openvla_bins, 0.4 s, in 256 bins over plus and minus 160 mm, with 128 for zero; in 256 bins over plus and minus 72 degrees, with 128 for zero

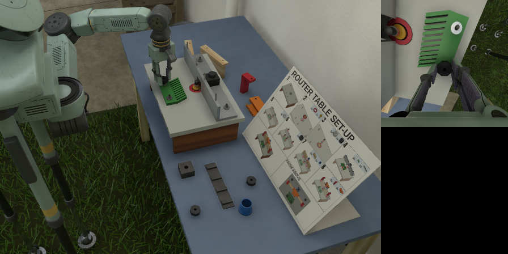R -103 -189 1397, 0 71 71, -83 39 -39, 31. Base. Camera 1030, 1 -70 -71

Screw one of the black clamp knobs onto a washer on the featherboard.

128 128 128 128 184 185 55 128 128 128
